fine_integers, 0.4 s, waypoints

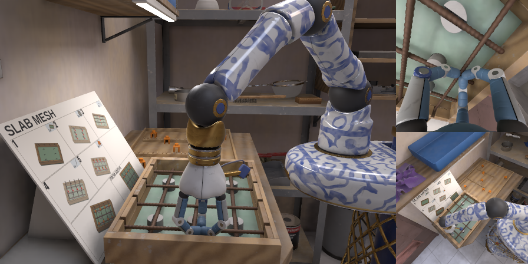R 470 380 43, 3 0 -100, 1 100 0, 3, tips 0 -12 132, 5 6 133, -5 6 133. Base. Camera 452 912 390, 5 -96 -26, -100 -5 1
46950,38001,4312,213,31149,65,251,0,-1244,13199,503,568,13254,-534,559,13279,0,0,0

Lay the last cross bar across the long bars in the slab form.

46957,38016,4181,211,31143,66,2241,0,-2086,13294,1707,962,13241,-1737,953,13268,0,9,-1
